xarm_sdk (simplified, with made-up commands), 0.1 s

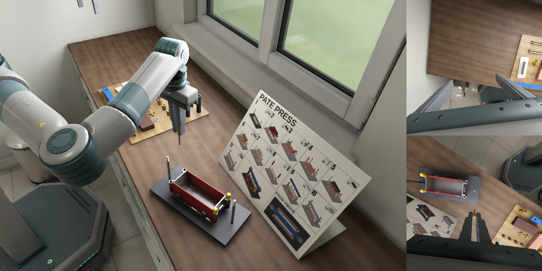R 396 -618 193, 3 0 -100, -2 100 0, 11. L 676 257 291, 0 0 -100, 0 -100 0, 128. Base. Camera -72 -1119 795, 56 48 -68, 65 -76 0
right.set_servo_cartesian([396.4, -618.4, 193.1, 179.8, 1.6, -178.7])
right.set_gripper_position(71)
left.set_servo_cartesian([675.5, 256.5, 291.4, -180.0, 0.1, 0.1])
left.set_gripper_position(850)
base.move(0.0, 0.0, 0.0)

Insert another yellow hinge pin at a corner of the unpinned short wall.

right.set_servo_cartesian([361.7, -665.7, 181.7, 179.7, 1.5, -178.7])
right.set_gripper_position(0)
left.set_servo_cartesian([675.5, 256.4, 291.9, -180.0, 0.1, 0.1])
